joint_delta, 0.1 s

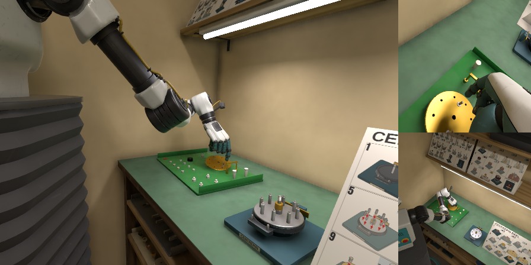R joints 13 36 76 10 -102 134, 373 -574 68, 27 -1 -96, -76 -62 -21, 50, tips 15 2 124, 15 91 125, 6 43 74, -10 40 66, -21 39 60. Torso joints 426. Base. Camera -516 -429 323, 98 -6 -19, -6 -100 4

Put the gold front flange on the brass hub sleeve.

R499503495512507500500t500500500i500500500m500500500r500500500l500500500 B500500500
